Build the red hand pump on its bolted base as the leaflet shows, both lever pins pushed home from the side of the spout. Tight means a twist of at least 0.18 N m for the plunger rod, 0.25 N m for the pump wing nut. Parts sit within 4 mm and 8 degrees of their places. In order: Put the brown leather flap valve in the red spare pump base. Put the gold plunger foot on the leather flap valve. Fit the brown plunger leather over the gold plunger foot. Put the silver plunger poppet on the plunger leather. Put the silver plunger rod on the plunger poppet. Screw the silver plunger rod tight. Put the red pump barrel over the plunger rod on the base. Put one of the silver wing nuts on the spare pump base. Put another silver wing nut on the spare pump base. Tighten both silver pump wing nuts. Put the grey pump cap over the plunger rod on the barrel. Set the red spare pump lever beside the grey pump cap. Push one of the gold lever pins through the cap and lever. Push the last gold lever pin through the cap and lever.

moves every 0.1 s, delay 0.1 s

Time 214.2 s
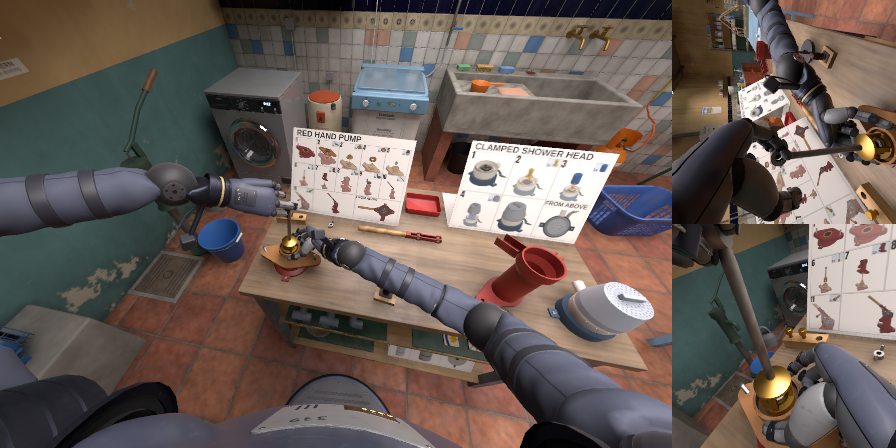C550 R464641347418557493492500600037t515512624i514581625m506545562r490543556l478542551e573614282 L461598349516571568403499524039t515479624i523431623m506418627r490460566l479461559e370542277 E505550

L502498499i500479503m501524493
L502498499i500477503m500525492
Lm500526491
Li500473502m500526490
Li500471501m500527489
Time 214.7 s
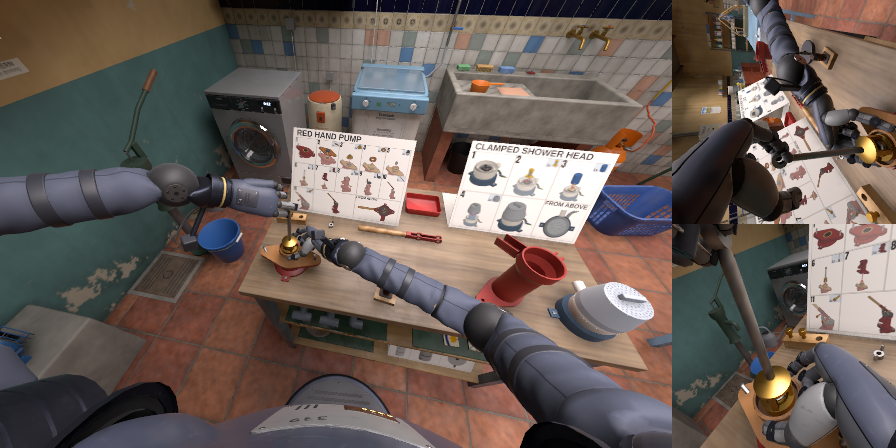C550 R464641347418557493492500600037t515512624i514581625m506545562r490543556l478542551e573614282 L462598348516571568403499524035t515479624i523435624m506422627r490460566l479461559e370541278 E505550

Li500470501m500527489
Li499468501m499528488
L500499501t500496500i501490503m500515495
L498499500i501498502m500506498
L496499499t500496500i501500501m501504498
L492500498t500496501i500502501
L489501498i500503501m500502499
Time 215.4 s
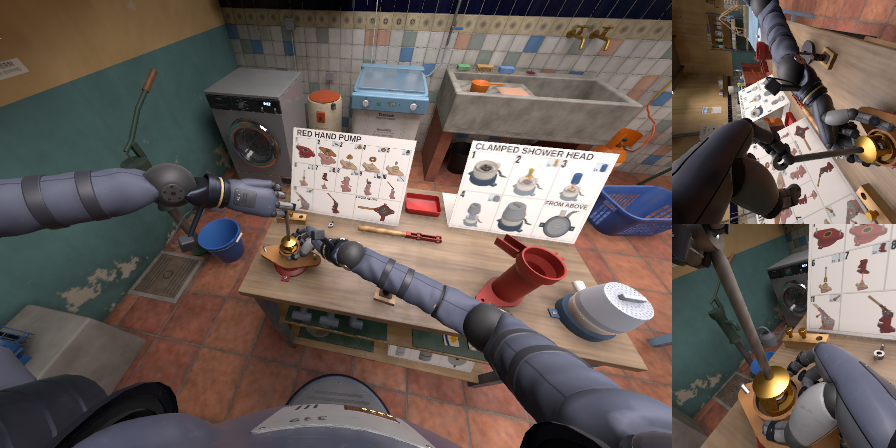C550 R464641347418557493492500600036t515512624i514581625m506545562r490543556l478542551e573614282 L460598347516571569403499524028t515474624i524439625m506423626r490460566l479461559e369542276 E505550

L487501497t500496500i500503501m500502499
L488501497t500494499i500505500
Rt498537491i505463490 L491501498t500494500i500506500
L495501500t500496500i500507500
L497501500t500496500i500506500
